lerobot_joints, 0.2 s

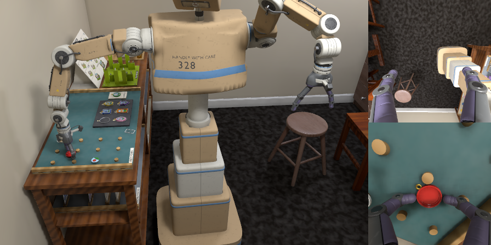R joints -16 86 -57 78 -17 8 57, 79 -640 13, 0 0 -100, 88 48 0, 48, tips 0 -33 131, 0 32 131. L joints 141 -13 131 110 49 38 -92, 358 387 385, 0 0 -100, 0 -100 0, 126, tips 0 75 146, 0 -74 147. Torso joints 635. Base. Camera 1364 -205 1070, -81 8 -58, 11 99 -1
{"right_j1.pos": -15.6, "right_j2.pos": 86.3, "right_j3.pos": -57.4, "right_j4.pos": 77.9, "right_j5.pos": -16.7, "right_j6.pos": 8.0, "right_j7.pos": 57.0, "right_grip.pos": 38, "right_thumb_x.pos": 0.0, "right_thumb_y.pos": -32.7, "right_thumb_z.pos": 131.1, "right_index_x.pos": 0.0, "right_index_y.pos": 32.4, "right_index_z.pos": 131.1, "left_j1.pos": 141.2, "left_j2.pos": -13.5, "left_j3.pos": 130.7, "left_j4.pos": 109.9, "left_j5.pos": 49.1, "left_j6.pos": 38.1, "left_j7.pos": -92.4, "left_grip.pos": 100, "left_thumb_x.pos": 0.0, "left_thumb_y.pos": 74.5, "left_thumb_z.pos": 146.0, "left_index_x.pos": 0.0, "left_index_y.pos": -74.1, "left_index_z.pos": 146.5, "t1.pos": 635.0, "forward.pos": 0.0, "left.pos": 0.0, "turn_left.pos": 0.0}

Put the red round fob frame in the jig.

{"right_j1.pos": -15.6, "right_j2.pos": 86.0, "right_j3.pos": -57.4, "right_j4.pos": 77.6, "right_j5.pos": -16.7, "right_j6.pos": 7.9, "right_j7.pos": 56.9, "right_grip.pos": 39, "right_thumb_x.pos": 0.0, "right_thumb_y.pos": -32.9, "right_thumb_z.pos": 131.1, "right_index_x.pos": 0.0, "right_index_y.pos": 32.4, "right_index_z.pos": 132.0, "left_j1.pos": 141.2, "left_j2.pos": -13.5, "left_j3.pos": 130.7, "left_j4.pos": 109.9, "left_j5.pos": 49.1, "left_j6.pos": 38.1, "left_j7.pos": -92.4, "left_grip.pos": 100, "left_thumb_x.pos": 0.0, "left_thumb_y.pos": 74.5, "left_thumb_z.pos": 146.0, "left_index_x.pos": 0.0, "left_index_y.pos": -74.1, "left_index_z.pos": 146.5, "t1.pos": 635.0, "forward.pos": 0.2, "left.pos": 0.0, "turn_left.pos": 0.0}
